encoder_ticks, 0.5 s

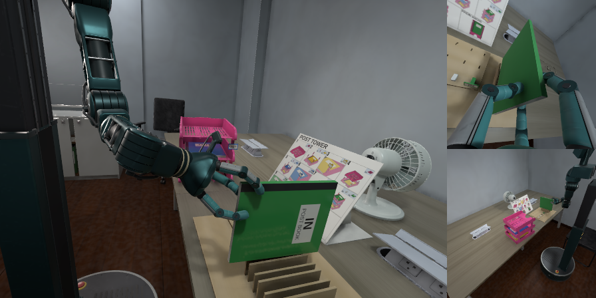R joints 73 25 64 65 -96 8, 424 -421 977, 84 -31 -45, -29 -95 12, 32, tips 0 -4 148, 31 18 156, -28 16 156. Torso joints 789. Base. Camera 215 -824 1211, 33 90 -27, 94 -32 7
2875,2330,2780,2786,956,2144,32,0,-4,148,31,18,156,-28,16,156,789,0,0,2048

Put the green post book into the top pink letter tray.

2890,2317,2833,2845,937,2157,17,0,17,133,20,12,153,-19,11,153,789,0,0,2048
